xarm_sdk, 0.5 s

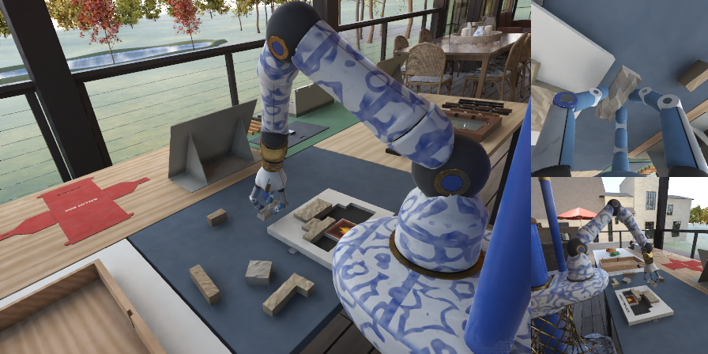R 539 -35 68, 22 -1 -97, 97 4 22, 30, tips 0 -26 147, 16 13 145, -17 13 145. Base. Camera -72 534 600, 65 -61 -46, -71 -69 -10
arm.set_servo_cartesian([539.3, -35.2, 68.3, 167.1, 1.3, 92.3])
arm.set_gripper_position(181)
arm.move_thumb(0.0, -26.5, 146.6)
arm.move_index(16.5, 13.4, 144.7)
arm.move_middle(-17.3, 13.3, 144.8)
base.move(0.0, 0.0, 0.0)

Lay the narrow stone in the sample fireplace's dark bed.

arm.set_servo_cartesian([462.7, -96.9, 83.8, 161.7, 4.4, 90.1])
arm.set_gripper_position(94)
arm.move_thumb(0.0, -16.3, 142.9)
arm.move_index(11.6, 7.1, 141.7)
arm.move_middle(-12.7, 7.3, 142.3)
base.move(-0.2, 0.2, 0.0)
